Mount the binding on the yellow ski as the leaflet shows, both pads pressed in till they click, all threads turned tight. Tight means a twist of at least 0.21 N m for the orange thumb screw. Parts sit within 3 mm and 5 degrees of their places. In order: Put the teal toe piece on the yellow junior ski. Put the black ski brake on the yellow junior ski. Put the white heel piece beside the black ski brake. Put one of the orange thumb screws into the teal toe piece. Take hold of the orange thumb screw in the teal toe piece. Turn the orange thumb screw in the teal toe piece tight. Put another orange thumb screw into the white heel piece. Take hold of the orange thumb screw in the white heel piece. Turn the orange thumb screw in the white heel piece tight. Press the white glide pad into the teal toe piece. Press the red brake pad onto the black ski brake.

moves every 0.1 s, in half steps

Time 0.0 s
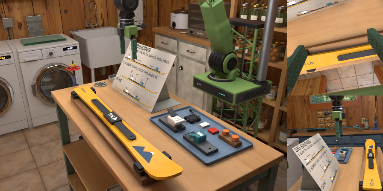C524 R479591576500600500552500414104e562465626

hold
B500502499
B500507498
B500514496
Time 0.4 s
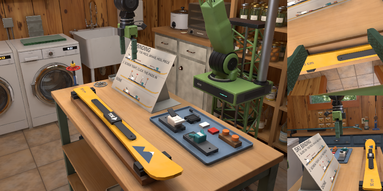C524 R480591575500600500551500414104e563465625

B500521493
B500528490
B499535489
B499541487
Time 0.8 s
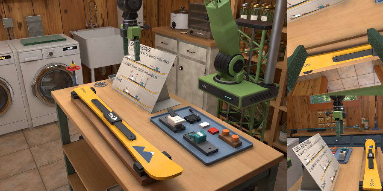C524 R483591569500600500549500413104e568465617

B499546485
B498551483
B497555482
B496559481
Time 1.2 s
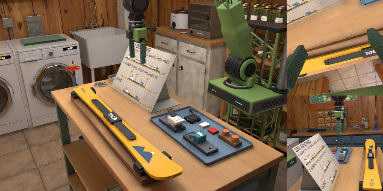C524 R491591557500600500544500410104e577465602

B495562480
B494565479
B493567478
B491567478
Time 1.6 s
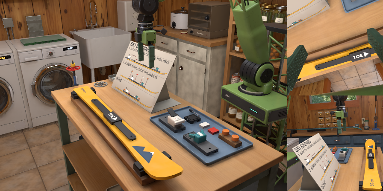C524 R501591542500600500538500407104e590465582

B490567478
B489567478
B488566478
B488563479
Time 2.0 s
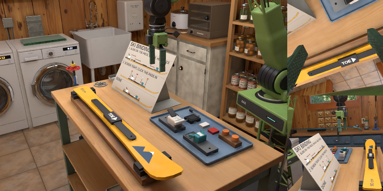C524 R513591528500600500532500405104e603465561

B487560480
B486556481
B487552482
B488548484
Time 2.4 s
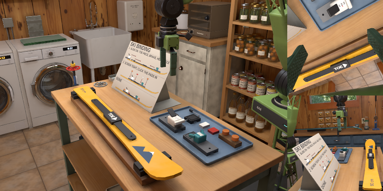C524 R522591516500600500526500403104e615465544

B488542486
B489536488
B491531489
B493525491
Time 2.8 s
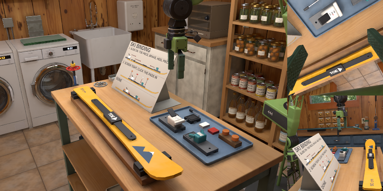C524 R529591509500600500523500403104e623465532

B494518494
B496511496
hold
hold
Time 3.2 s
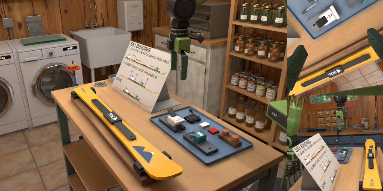C524 R531591507500600500522500402104e626465528

hold
hold
hold
hold
R505510493500510500460
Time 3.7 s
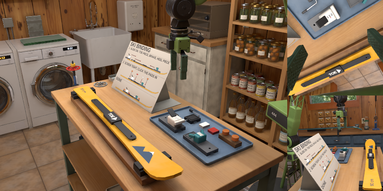C524 R531591507500600500521500402104e626465528

R512522484500522500460
R520538471500538500460
R525550462500550500466
R532560453500560500500
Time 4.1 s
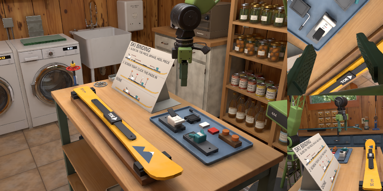C524 R536600500500600500489500401062e624466525

R536566451500566500500
R538568449500568500500
R535570447498568500500
R537572447498566500500
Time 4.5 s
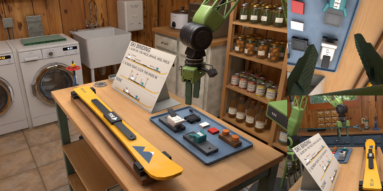C524 R544616489500600500441500419061e620469518

R538574449500564500500
R532570453500556500500
R527564460500544500500
R521548473500528500500
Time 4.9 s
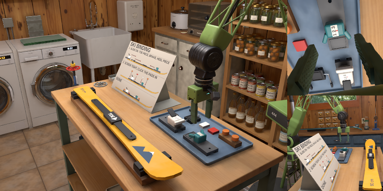C524 R551631479500600501415500447061e614474508

R510532483498514500500
R505518493498506500500
hold
hold
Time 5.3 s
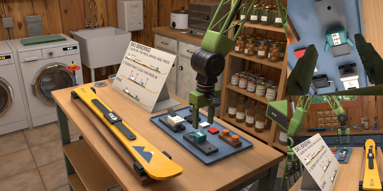C524 R552634478500600500413500451061e611475506

hold
R500512500
R500528500
R498546500
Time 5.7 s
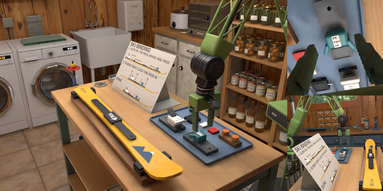C524 R552637478500600500413500451061e609477505

R500554500
R500554502
R500548502
R500538500
